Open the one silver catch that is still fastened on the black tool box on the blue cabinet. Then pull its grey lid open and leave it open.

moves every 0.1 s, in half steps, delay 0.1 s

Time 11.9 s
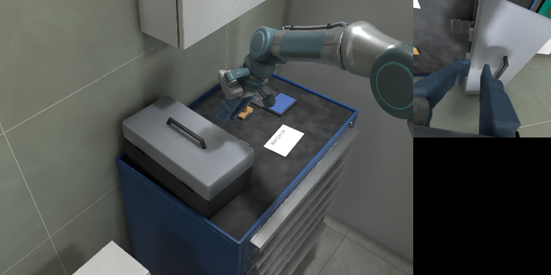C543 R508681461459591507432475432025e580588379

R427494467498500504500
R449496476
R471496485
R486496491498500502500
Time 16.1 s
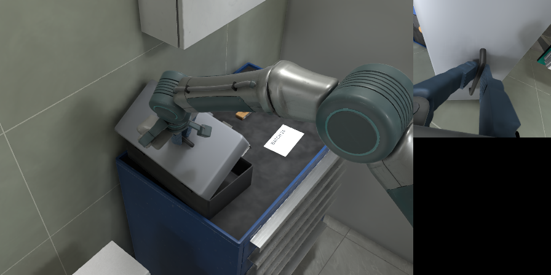C543 R483681444500587549435538434011e554589359

R475498471525500475500
R475500471525500475500
R477504473525500477500
R477508473525502477500
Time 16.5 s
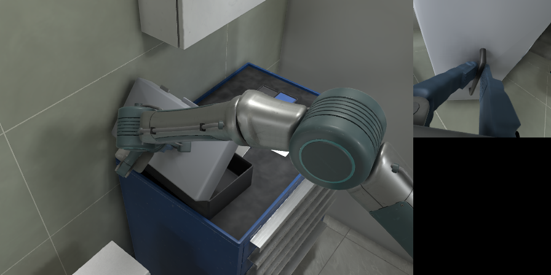C543 R478680439516573566446562444011e544596353

R479510475525502477500
R479512475525500477500
R481516477525500477500
R483518477527500477500
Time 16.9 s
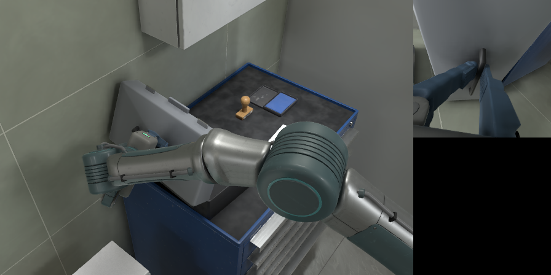C543 R472681434529554579460582459011e534607348

R483520479527500477500
R485520481525500477500
R487522484525500477500
R489522486525500477500
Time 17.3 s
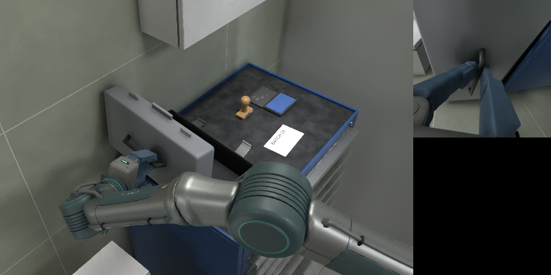C543 R467685429538531587477595477011e524623344

R489520486523498479500
R494516490519498485500
R498508492512498490500
R502502496
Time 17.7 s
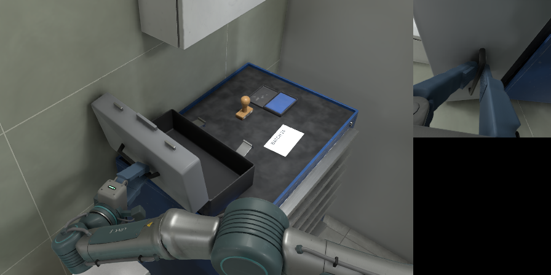C543 R464689426541509591494600493011e519640342

hold
hold
R502496500500500502511
hold
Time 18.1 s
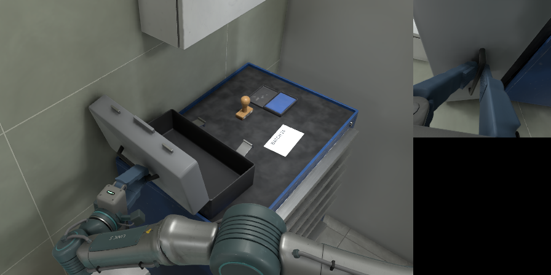C543 R464690425541506591496600495011e519641342

R504496500
hold
R502500498500500502504
R498506494
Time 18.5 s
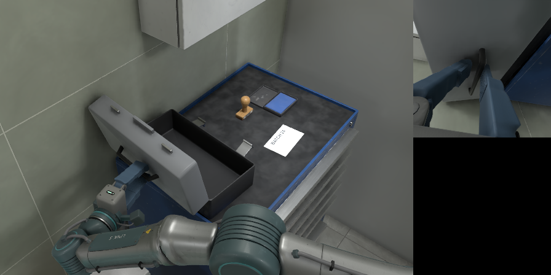C543 R464690425541506591496600495022e519642342

R492514488500500500507
R489520482500500502500
R489520474494500506505
R487512460488500514500
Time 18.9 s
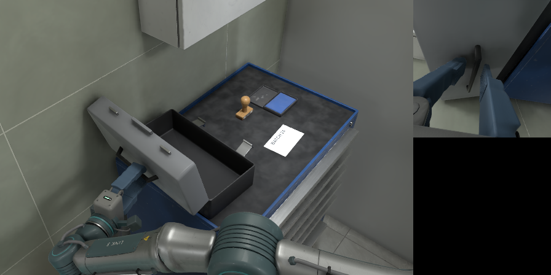C543 R462693423542507591495600495033e518647341

R486500445483500517517
R482494433483500517500
R481486429486498513529
R481480429492500508500
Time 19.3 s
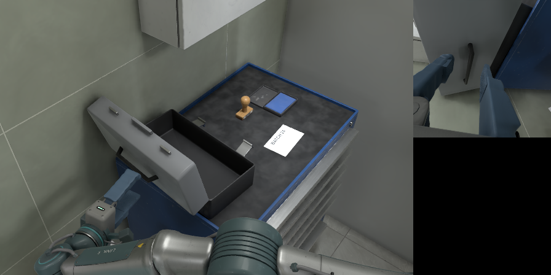C543 R458695412540521589484598485055e517642335

R486478441496500504521
R491486460
R499488480
R502494494
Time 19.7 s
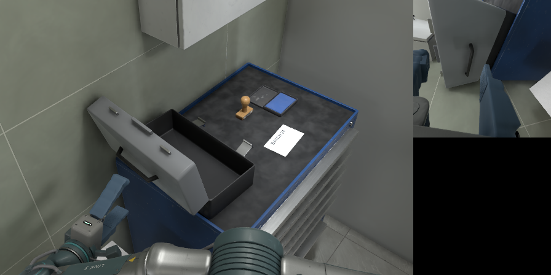C543 R454691399538526589481596481090e516638328

hold
hold
hold
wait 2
R506496502
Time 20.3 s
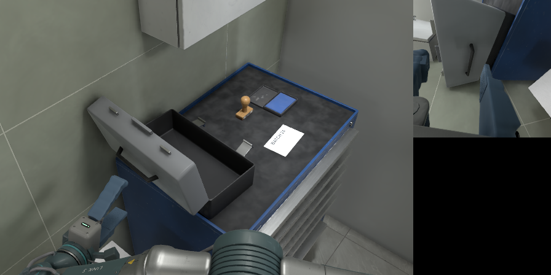C543 R453691398539526589481596481090e516638328

hold
R506496500
hold
hold
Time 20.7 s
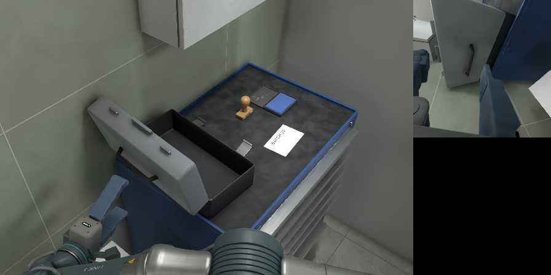C543 R454691398539526589481596481090e516638328

R508488498498500502500
R514476499496502504500
R522454495492502506500
R528438493488502510500
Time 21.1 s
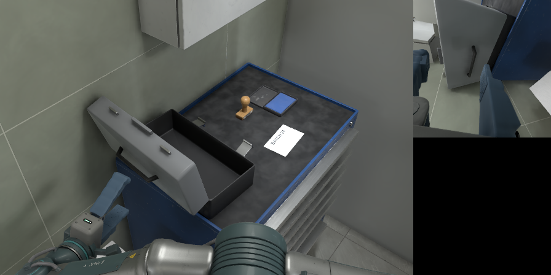C543 R455688398539528588479595479090e517634328

R534420491484504513500
R540412489479504515500
R542406492477504515500
R546406496477504517500
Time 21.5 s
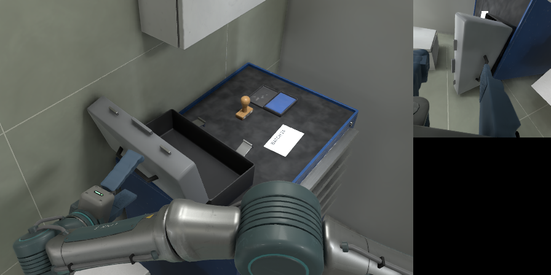C543 R462671396537543583469589467090e525612328

R550416508477504519500
R555426520475506521500
R559444536473506523500
R558462550473504525500
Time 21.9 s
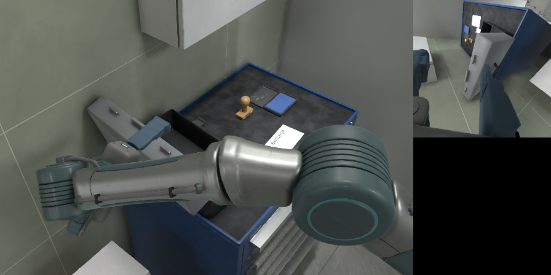C543 R473654399531562572456577453090e540590330

R560482562475502525500
R559498572475502523500
R557512578477502523500
R555522580479502523500
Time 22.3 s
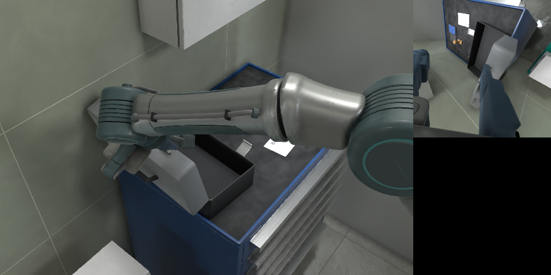C543 R485652414520579558443557441090e556578338

R555530578481500521500
R553534576481500521500
R553540574483500521500
R553544570485500521500
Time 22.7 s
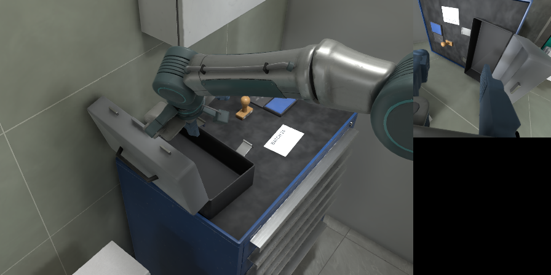C543 R496660431506589545435538434090e566575347

R552548568485500519500
R552552566485500519500
R550556564487500520500
R550560560487500518500
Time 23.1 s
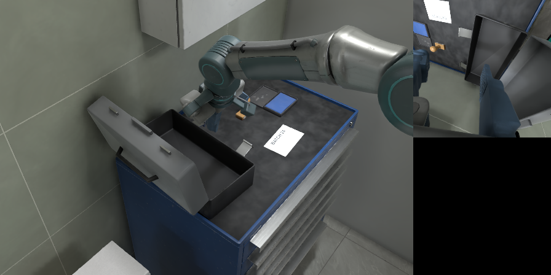C543 R507671446493594534430519431090e572576357

R548564556489498518500
R548566556489498518500
R550564554489500518500
R546564554489500516500
